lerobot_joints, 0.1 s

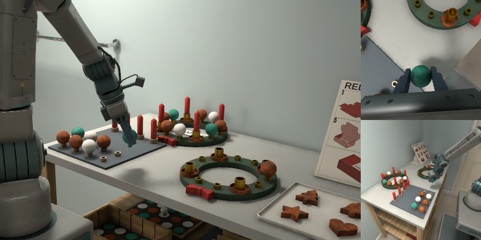R joints -61 -1 -52 136 -33 34 79, 426 -13 96, 28 -26 -92, -70 -71 -1, 42. Torso joints 395. Base. Camera -449 -787 491, 79 55 -28, 58 -82 3
{"j1.pos": -60.9, "j2.pos": -0.8, "j3.pos": -52.2, "j4.pos": 136.1, "j5.pos": -33.4, "j6.pos": 34.5, "j7.pos": 79.5, "grip.pos": 38, "t1.pos": 395.2, "forward.pos": 0.0, "left.pos": 0.0, "turn_left.pos": 0.0}

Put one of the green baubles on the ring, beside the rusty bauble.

{"j1.pos": -54.7, "j2.pos": 0.6, "j3.pos": -56.8, "j4.pos": 134.4, "j5.pos": -28.5, "j6.pos": 30.4, "j7.pos": 63.3, "grip.pos": 34, "t1.pos": 395.2, "forward.pos": 0.0, "left.pos": 0.0, "turn_left.pos": 0.0}
